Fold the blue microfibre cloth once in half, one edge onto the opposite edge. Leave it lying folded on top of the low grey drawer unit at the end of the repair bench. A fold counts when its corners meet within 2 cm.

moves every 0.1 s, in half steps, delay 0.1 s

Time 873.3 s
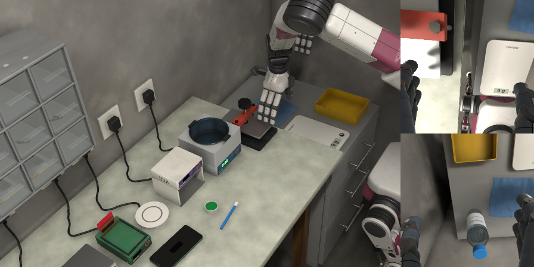C541 R579742655500600500441500419126t500425645i523574647m500574647r477574647e631629630 L538748565500600500559500580126t500576645i523426647m500426647r477426647e548634509

hold
L502480500
L504450501
L507428503
L509424502e522468467
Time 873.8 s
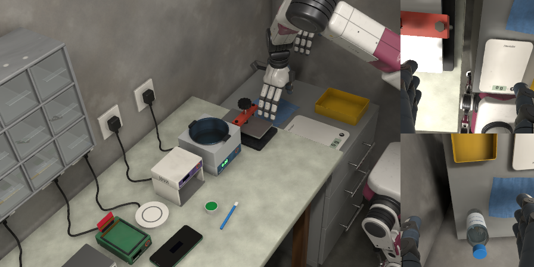C541 R579742655500600500441500420126t500425645i523574647m500574647r477574647e631629630 L538741565500600500559500580126t500576645i523426647m500426647r477426647e550632507

L513436516500506500500e515480483
L522452536500516500500e512486510
L524474558500524498500e506496538
L520494571500530498500e495514556
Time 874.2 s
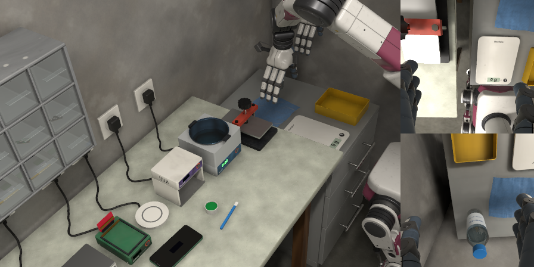C541 R579742655500600500441500420126t500425645i523574647m500574647r477574647e631629630 L542728572500600500567500574126t500576645i523426647m500426647r477426647e554626507

L509510574500532500500e488526560
L498518572500530500500
L496516552500520500500
L498510523
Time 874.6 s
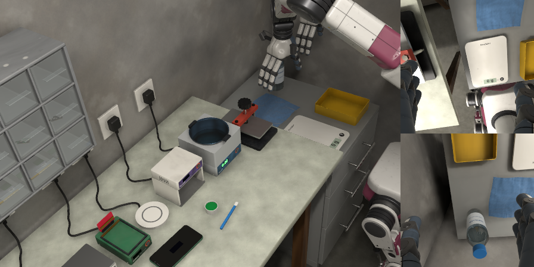C541 R579742655500600500441500420126t500425645i523574647m500574647r477574647e631629630 L543731586500600499581500559126t500576645i523426647m500426647r477426647e552632519

hold
hold
hold
L499502504
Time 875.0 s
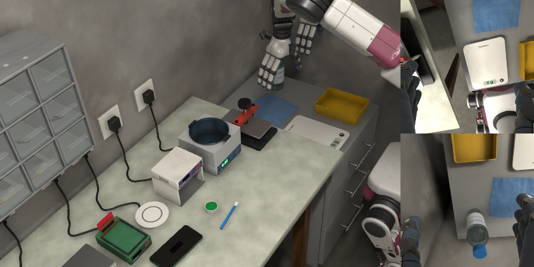C541 R579742655500600500441500420126t500425645i523574647m500574647r477574647e631629630 L543731587500600500581500558126t500576645i523426647m500426647r477426647e551632519

L495510513500504502500
L492524530500510502500e491526528
L490544551498514502500e480552545
L487562568499516504500e480570563
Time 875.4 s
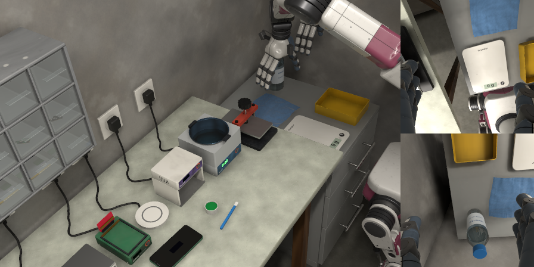C541 R580742655500600500441500420126t500425645i523574647m500574647r477574647e631629630 L542735591499600500584501555126t500576645i523426647m500426647r477426647e551635522

L492576581501518504500e484584573
L501588587500520502500e489600576
L511598585502520502500e495610575
L520602580502516500500e503612565
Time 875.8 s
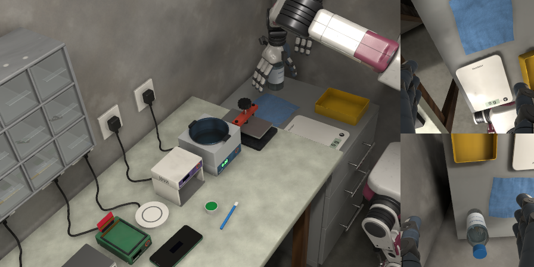C541 R579742655500600500441500420126t500425645i523574647m500574647r477574647e631629630 L541752609498600499590503543126t500576645i523426647m500426647r477426647e547653537

L526598568502514500500e509608557
L527590554502510498500e515596544
L526574538504508497500e514576530
L519550523e512552518
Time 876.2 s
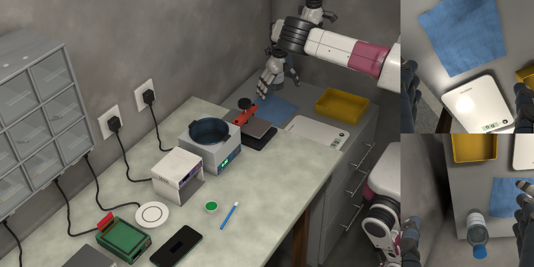C541 R579742655500600500441500420126t500425645i523574647m500574647r477574647e631629630 L547773623500600499594500533126t500576645i523426647m500426647r477426647e550679552

L511526512e508528509
L505510505e503510504
L500502500500500500500
hold
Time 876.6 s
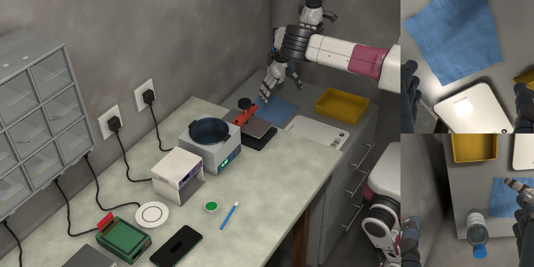C541 R579742655500600500441500420126t500425645i523574647m500574647r477574647e631629630 L548777624500600500594500533126t500576645i523426647m500426647r477426647e551683553

hold
L502500500i500499500r500499500
Li500493497r500493497
Li500486493r500486493
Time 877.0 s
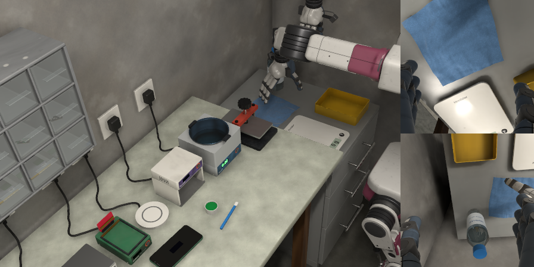C541 R579742655500600500441500420126t500425645i523574647m500574647r477574647e631629630 L548777624500600500594500533126t500576645i523425646m500426647r477425646e551683553

Li500482490r500482490
Li500479487r500479487
Li500485489r500485489
Li500490492r500490492
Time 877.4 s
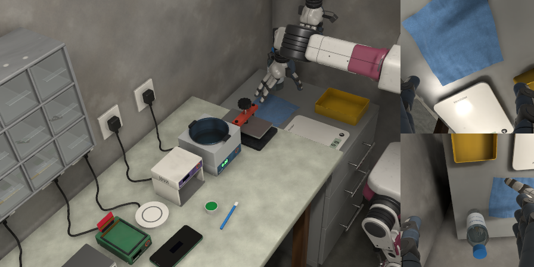C541 R579742655500600500441500420126t500425645i523574647m500574647r477574647e631629630 L548777624500600500594500533126t500576645i523402633m500426647r477402633e551683553

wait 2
Ri500501499r500501499
Ri500508497r500508497
Ri500517492r500517492
Ri500524486r500524486
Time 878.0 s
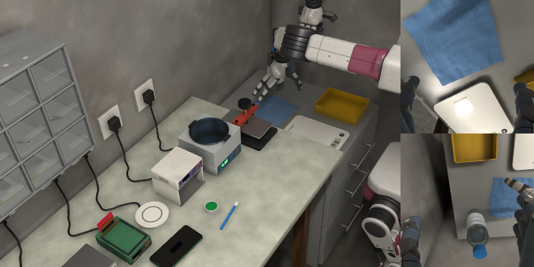C541 R579742655500600500441500420126t500425645i523578645m500574647r477578645e631629630 L548777624500600500594500533126t500576645i523398629m500426647r477398629e551683553

Ri500519487r500519487
Ri500514489r500514489
hold
hold
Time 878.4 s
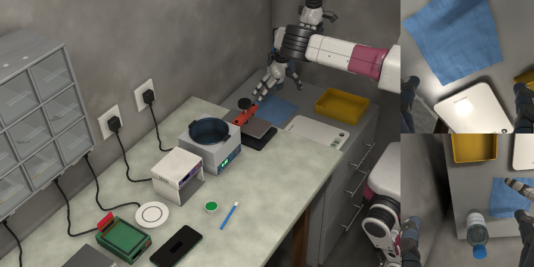C541 R579742655500600500441500420126t500424645i523599632m500574647r477599632e631629630 L548777624500600500594500533126t500576645i523398629m500426647r477398629e551683553

hold
Rt500507500m500494500 L498524500t500493500m500507500
Rt500512500m500488500 L495550503t500488500m500512500
Rt500511500m500489500 L495570503t500489500m500512500
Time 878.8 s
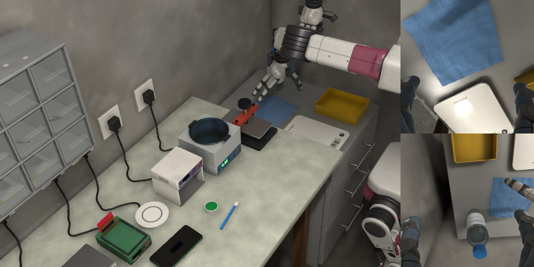C541 R579742655500600500441500420124t500428645i523603629m500570647r477603629e631629630 L548780624500600500594500533124t500572646i523398629m500430647r477398629e552687554

Rt500510499m500490499 L495572503t500491499m500511499
Rt500508499m500489499 L496566503t500493500m500511500
Rt500506500m500489500 L495552503t500494500m500511500
Rt500506500m500488500 L496530503t500494500m500512500
